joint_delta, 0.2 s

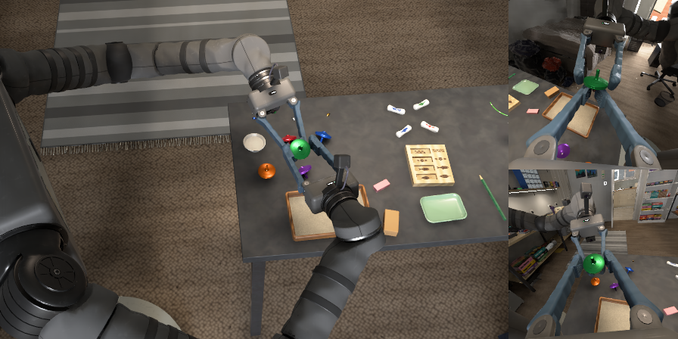R joints 51 45 -46 89 -70 68 -87, 591 -100 261, 11 97 -23, 99 -11 4, 43. L joints 56 19 -48 80 -97 73 -78, 595 -89 229, -2 -93 -37, -100 4 -7, 7. Camera 154 -674 1235, 28 49 -83, 88 -48 1

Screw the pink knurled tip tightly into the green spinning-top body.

R488496509496512498486490 L504499500491503504493502
